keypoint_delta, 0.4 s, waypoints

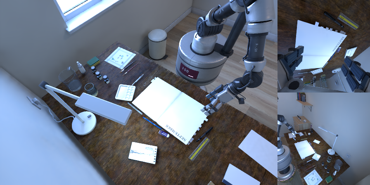R 298 780 391, -53 85 -5, -49 -35 -80, 120. Camera 948, -8 84 54, 100 10 0

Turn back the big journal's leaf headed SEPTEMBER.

R531524484551509498501519520
